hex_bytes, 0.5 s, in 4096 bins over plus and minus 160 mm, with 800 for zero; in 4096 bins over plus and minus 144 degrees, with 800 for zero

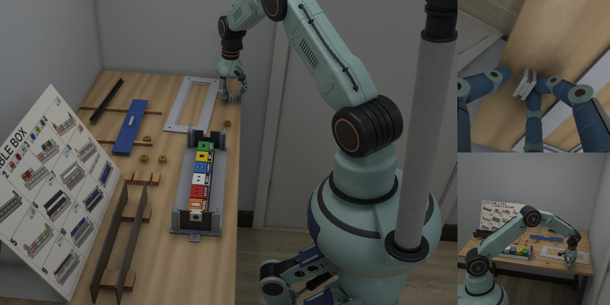R 42 800 1410, 0 100 0, -100 0 6, 21, tips 0 -36 147, 8 5 146, -8 5 147. Base. Camera 1620, 3 59 80, 100 -6 0

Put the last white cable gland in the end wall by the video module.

800800800800800800E3780084A81A80080080080C7F5800800800800
